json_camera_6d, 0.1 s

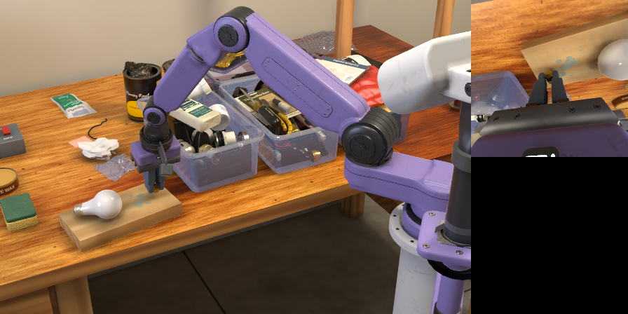R -179 59 1522, -11 71 70, -88 26 -41, 14. Camera 876, -2 -86 -50
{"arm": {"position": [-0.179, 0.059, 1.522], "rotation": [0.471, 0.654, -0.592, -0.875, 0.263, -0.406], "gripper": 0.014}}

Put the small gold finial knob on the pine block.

{"arm": {"position": [-0.179, 0.070, 1.528], "rotation": [0.471, 0.654, -0.592, -0.875, 0.263, -0.406], "gripper": 0.008}}
